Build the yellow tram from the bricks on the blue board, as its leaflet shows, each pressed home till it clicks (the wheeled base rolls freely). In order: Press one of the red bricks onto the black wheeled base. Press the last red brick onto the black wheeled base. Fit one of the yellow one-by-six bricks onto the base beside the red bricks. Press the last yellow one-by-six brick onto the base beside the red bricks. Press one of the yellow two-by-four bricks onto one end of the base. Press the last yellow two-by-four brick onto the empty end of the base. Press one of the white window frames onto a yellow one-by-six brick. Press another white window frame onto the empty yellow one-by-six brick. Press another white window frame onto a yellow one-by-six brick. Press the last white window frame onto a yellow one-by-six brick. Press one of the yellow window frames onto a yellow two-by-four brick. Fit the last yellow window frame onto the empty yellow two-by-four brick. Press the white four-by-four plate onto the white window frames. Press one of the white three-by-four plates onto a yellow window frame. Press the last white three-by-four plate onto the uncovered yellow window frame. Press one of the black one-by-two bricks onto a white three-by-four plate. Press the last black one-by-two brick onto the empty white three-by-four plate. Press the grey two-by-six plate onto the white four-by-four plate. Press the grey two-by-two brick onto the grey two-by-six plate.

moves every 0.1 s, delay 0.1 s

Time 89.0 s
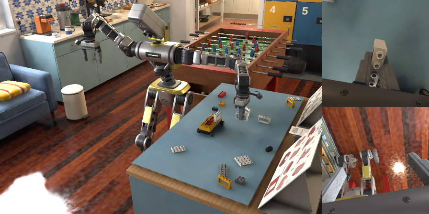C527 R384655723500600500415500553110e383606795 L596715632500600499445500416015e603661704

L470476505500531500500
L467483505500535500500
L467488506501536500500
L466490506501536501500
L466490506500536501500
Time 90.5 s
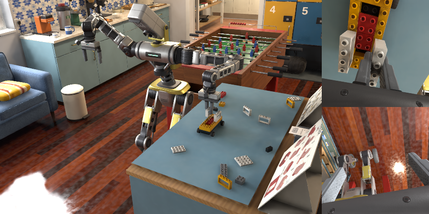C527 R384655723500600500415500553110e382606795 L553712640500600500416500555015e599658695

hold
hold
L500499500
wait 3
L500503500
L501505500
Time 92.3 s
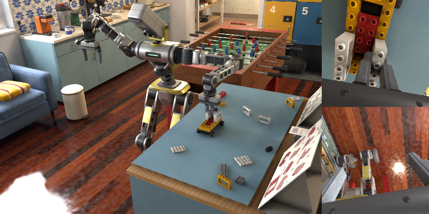C527 R384655724500600500415500553110e382606795 L554716639500600499416500554015e599658695

hold
hold
L501505502
L501501502
hold
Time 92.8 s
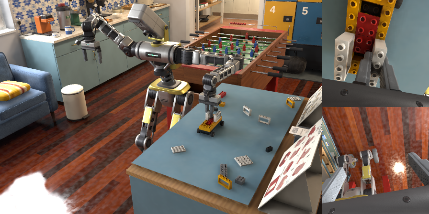C527 R384656723500600500415500553110e382606795 L554716640500600500416500554015e599658695

L500501501501500500510
L500501501501500500508
hold
hold
hold
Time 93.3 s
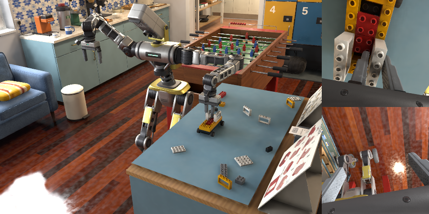C527 R384655723500600500415500553110e382606795 L554716640500600500416500554023e599658696

hold
L500485500
L501470500
L502460501500499500500
L507458504500496500500
L522470511500490500500e506508515
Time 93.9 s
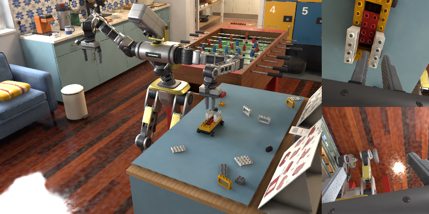C527 R384655723500600500415500553110e382606795 L555702640500600500415500553023e599658696

L538487519500483500517
L548503524500479500500e514507544
L552513526500477500500e513494551
L553517526500477500500e510489553
L553517526500477499500
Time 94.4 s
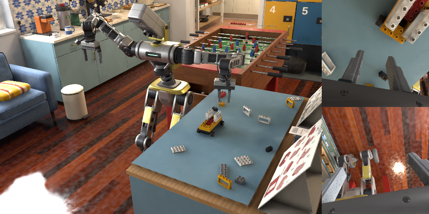C527 R384655723500600500415500553110e382606795 L578700652499600500402499520040e605660714

L552518526500477499500
L551520525500478500500e499503537
Re500500500 L548521524501479500500e497506529
L543520521501481500500e497506521
L532520516500486500500e497505517
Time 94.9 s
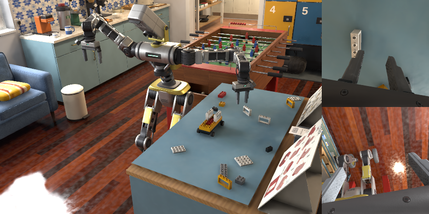C527 R384655723500600500415500553110e383607795 L606710665499600500403500478040e606660736

L521518511500491499500
L509510505500496499500
L503503501
hold
hold
L499511499
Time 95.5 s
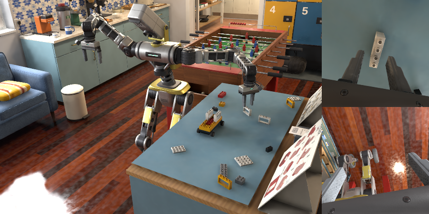C527 R384655723500600500415500553110e382606795 L614717669500600500406500466040e605662741

L499523498
L499525498
L500521498
L500514499e499508500
L500507500e499507501
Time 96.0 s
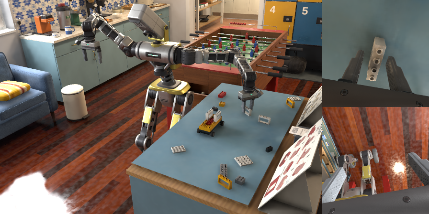C527 R384655723500600500415500553110e382606795 L614727669500600500406500466040e605663740

Le500501500
hold
hold
L499500500500500500460
hold
